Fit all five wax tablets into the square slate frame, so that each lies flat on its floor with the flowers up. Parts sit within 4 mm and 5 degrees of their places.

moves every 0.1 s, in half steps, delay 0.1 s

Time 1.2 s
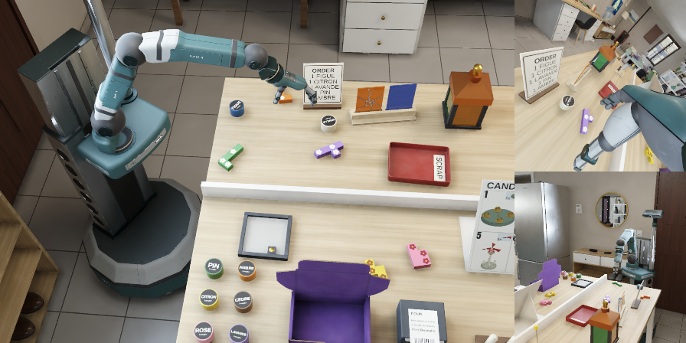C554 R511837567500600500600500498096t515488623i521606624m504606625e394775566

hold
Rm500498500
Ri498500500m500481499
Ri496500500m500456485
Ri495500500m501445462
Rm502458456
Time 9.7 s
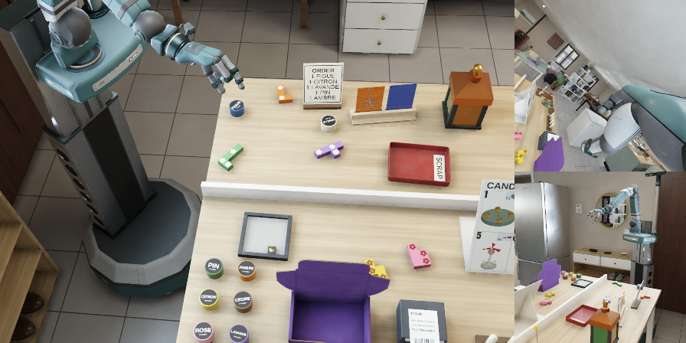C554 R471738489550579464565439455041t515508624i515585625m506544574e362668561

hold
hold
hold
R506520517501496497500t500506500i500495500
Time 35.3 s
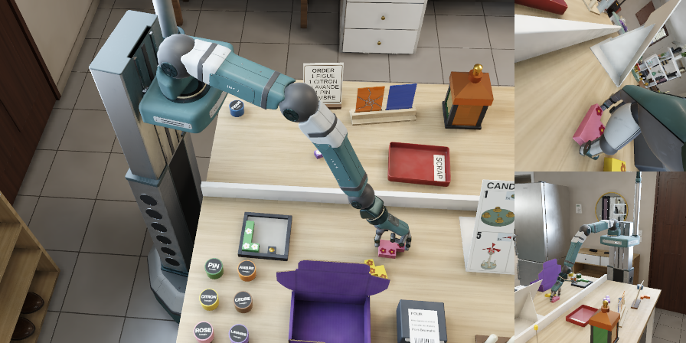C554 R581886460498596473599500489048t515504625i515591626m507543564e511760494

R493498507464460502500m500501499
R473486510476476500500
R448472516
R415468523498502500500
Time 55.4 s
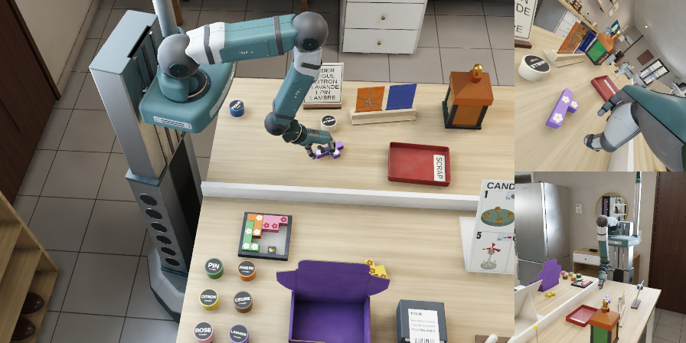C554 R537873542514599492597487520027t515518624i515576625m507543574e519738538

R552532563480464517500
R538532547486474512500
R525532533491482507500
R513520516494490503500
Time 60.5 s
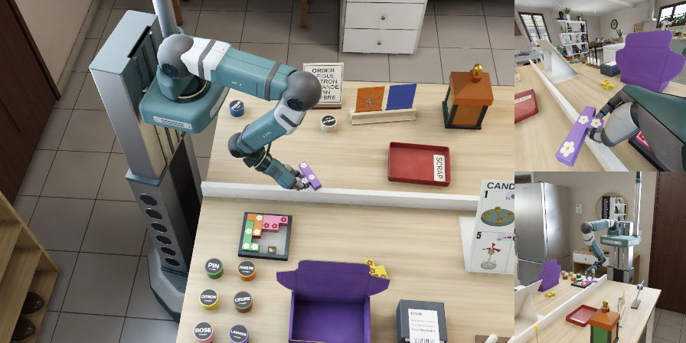C554 R514863504565572526537500407010t515530624i515565625m507545563e512754495

R427512392500546500500
R427522394498546500500
R429532396498544500500
R438542412500536500500
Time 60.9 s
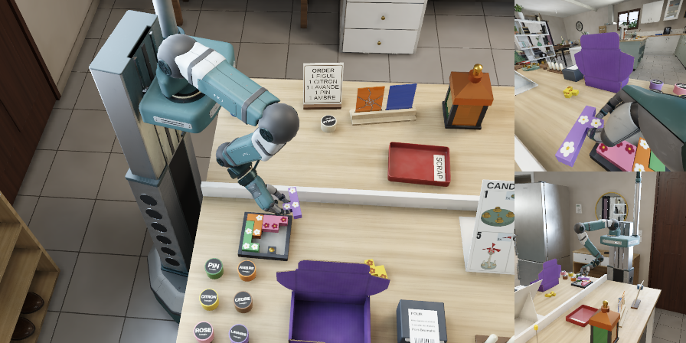C554 R498866479570572502502500400010t515530624i515565625m507545563e491759468

R453548432500528500500
R469548458498518500500
R483540478
R493524491500504500500
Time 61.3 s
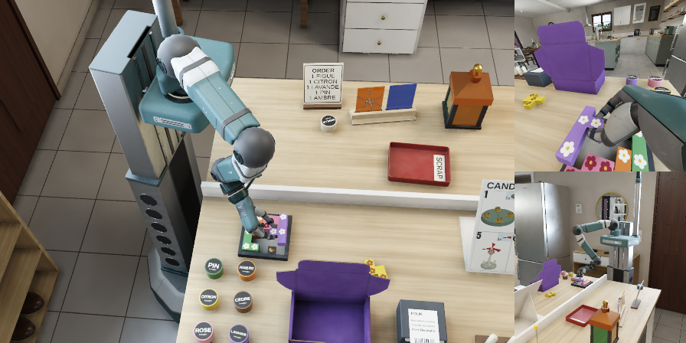C554 R490874467569571490485500401010t515530624i515565625m507545563e483765462

hold
hold
hold
hold
hold
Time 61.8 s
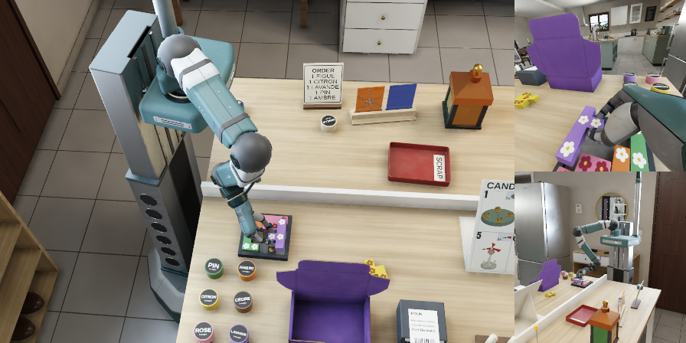C554 R489877466569571489484500401010t515530624i515565625m507545563e481767461

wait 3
R502500498502500502500
R504502497507500503500
R504502497507500503500
R502502498
R500506500
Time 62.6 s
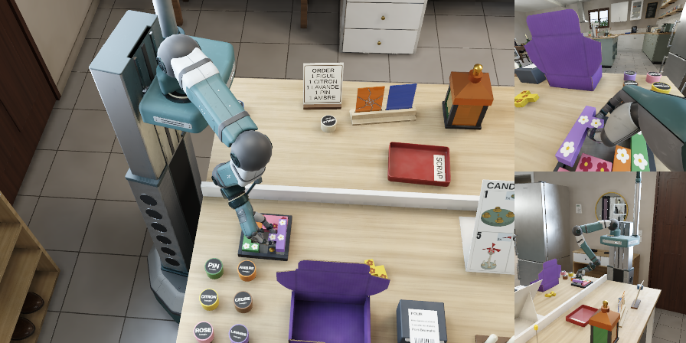C554 R490878466568573491484503401010t515530624i515565625m507545563e482765461

R500510500
R500512500
R500512500
R500510500
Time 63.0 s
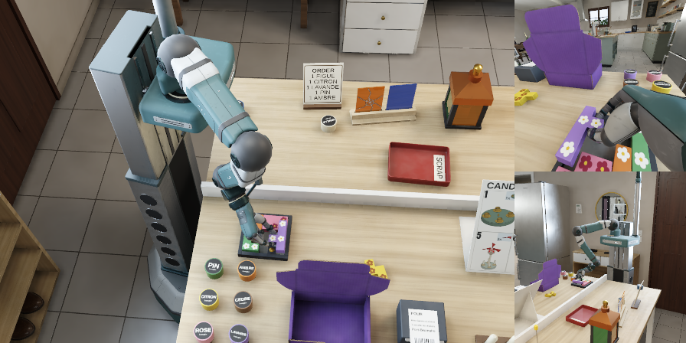C554 R490880466568573491484503401010t515530624i515565625m507545563e481767461

R498508502
R497506505
R496508503
R500510500
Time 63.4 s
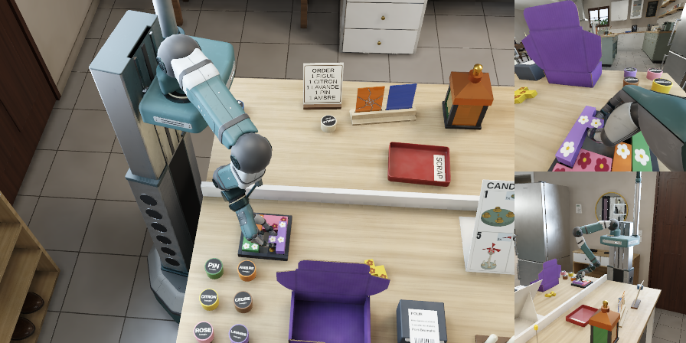C554 R489881466568573491484503401010t515530624i515565625m507545563e481768462

R500510500
R502504498
hold
R502500498500500502500
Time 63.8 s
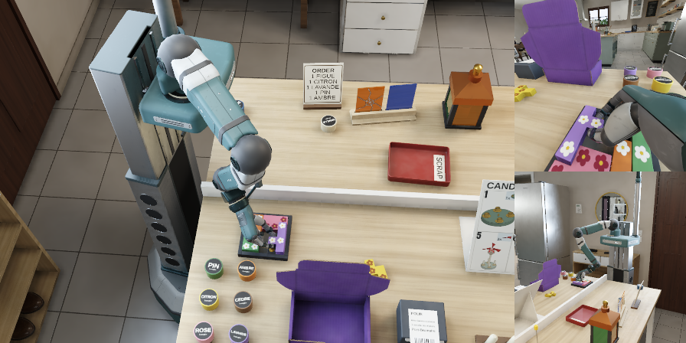C554 R489883466568573491484503401010t515530624i515565625m507545563e481770462

hold
hold
R500480500
R500464500
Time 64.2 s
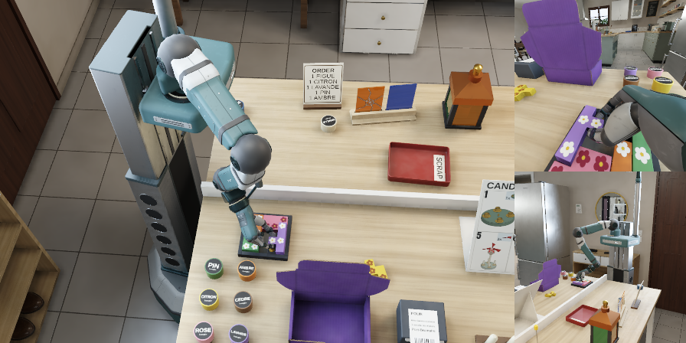C554 R489883466567573491484503401010t515530624i515565625m507545563e481770462

R500470500
hold
hold
hold
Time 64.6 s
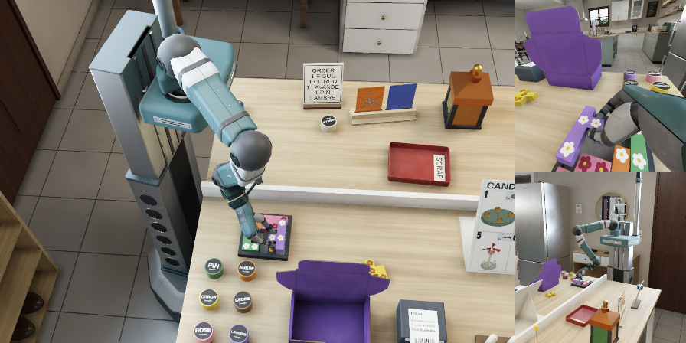C554 R489878466567573491484503401010t515530624i515565625m507545563e481765461

hold
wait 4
R500502502497500496500
R500506502493502493500
R498510502493502491500
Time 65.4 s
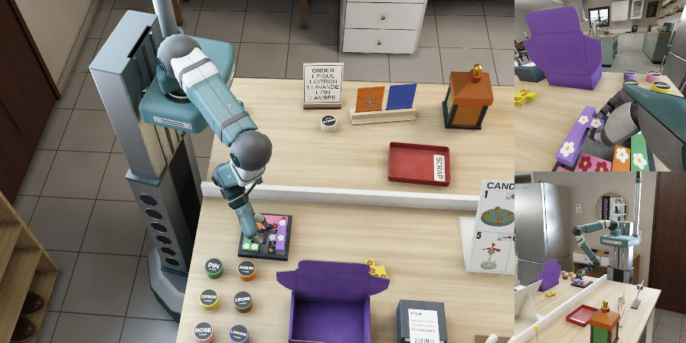C554 R489878466568572490484502401010t515530624i515565625m507545563e481768462

R498512502
R500512502
R500512502
R500510502
